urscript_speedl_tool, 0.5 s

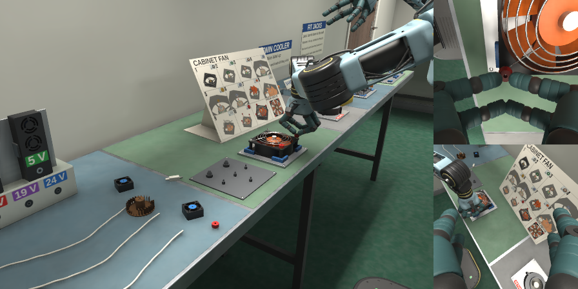R 411 75 1234, -77 60 -21, -32 -9 94, 112, tips 19 -66 131, 19 66 131, -19 66 131, -19 -66 131. L 266 409 1045, 8 99 11, -80 0 60, 6, tips 19 11 109, 19 -11 109, -19 -6 108, -19 6 108. Base. Camera 462, 0 39 92, 100 0 0

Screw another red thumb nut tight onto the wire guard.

speedl(in_tool([0.000, 0.000, 0.000, 0.00, 0.00, 0.00]), a=5) # right
rq_move(0) # right
set_thumb([0.000, 0.000, 0.000]) # right
set_index([0.000, 0.000, 0.000]) # right
set_middle([0.000, 0.000, 0.000]) # right
set_ring([0.000, 0.000, 0.000]) # right
speedl(in_tool([0.020, -0.036, -0.003, 0.31, 0.01, 2.20]), a=5) # left
rq_move(255) # left
set_thumb([0.000, -0.004, -0.003]) # left
set_index([0.000, 0.002, -0.002]) # left
set_middle([0.000, 0.003, -0.004]) # left
set_ring([0.000, -0.005, -0.005]) # left
set_base([0.000, 0.000, 0.000])
